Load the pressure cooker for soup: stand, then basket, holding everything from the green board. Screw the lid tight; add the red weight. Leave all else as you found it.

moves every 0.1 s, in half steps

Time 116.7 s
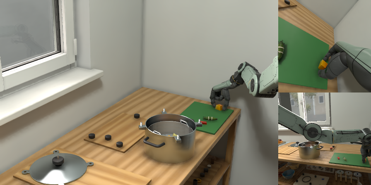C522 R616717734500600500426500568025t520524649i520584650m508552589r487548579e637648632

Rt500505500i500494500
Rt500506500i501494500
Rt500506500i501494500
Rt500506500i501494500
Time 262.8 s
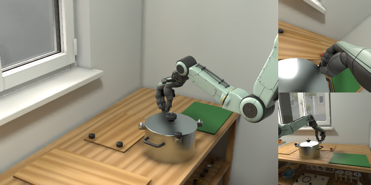C522 R535685655500600499462501592022t519536648i530577650m508576650r487551567e612645571

R496498500501564498500
R497498501501564498500
R497500501501568498500
R497498501501572498500
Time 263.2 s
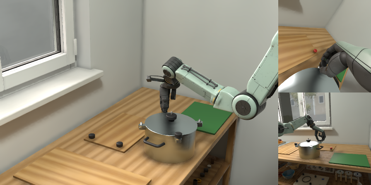C522 R535685655499600500512500599021t519536648i530577650m508576650r487551567e604643572

R497498501501574498500
R496498503501576498500
R496498503499576497500
R496498503499576497500
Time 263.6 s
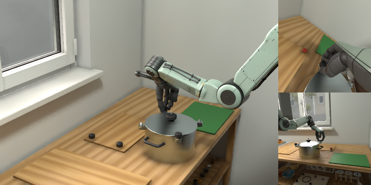C522 R535685655499600500564500577021t518536648i530577650m508576650r487551567e591636579

R496498503499578497500
R498498504500578500500
R499498502500556500500
R499496502499524497500
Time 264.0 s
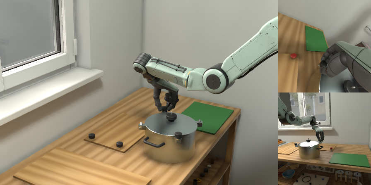C522 R535685655500600501592500539021t518536648i530577650m508576650r487551567e579625588

hold
hold
R499498502500498500500t501507499i500497499m500496499r500501500
R498498504500494500500t500502500i500499500m500499500r500501500
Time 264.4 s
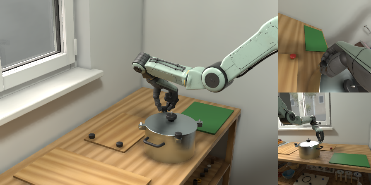C522 R535685655500600501592500540022t518536649i531577650m508576650r487551567e578624589

R499498502500490500500t500499500i500501500m500501500r500499500
R499498502500484500500r500499500
R499500502500464500500t500499500i500501500
R499500502500444500500i500501500m500501500
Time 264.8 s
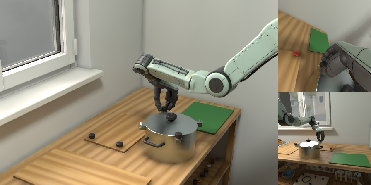C522 R535685656500600500581500558025t518534649i531578650m508578651r487550567e581627586

R501500498500434500500t500497500i500504500m500503500
R501500498500428500500t500497499i500503500m500503499
R501500498500426500500m500503499
R501500498500426500500t501499500r500499503
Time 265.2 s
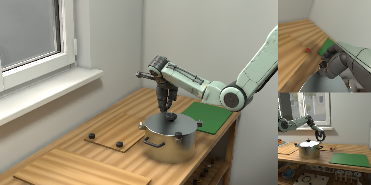C522 R535684656500600500539500592031t518531648i531581650m508581650r487550567e594638577

R503502499502428501500r500499506
R503502499502428501500r500500508
R502502501500430500500r500499507
R500500500499432502500t501500500r500499506
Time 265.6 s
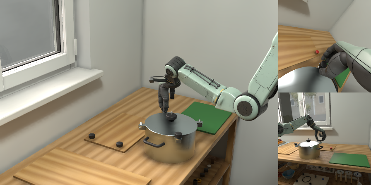C522 R535684656501600500485500599032t519531648i531582650m508582650r487549576e606643571

R500502500499434502500
R502502501499438502500r500500502
R502502501499440502500r500500501
R500502500499438502500
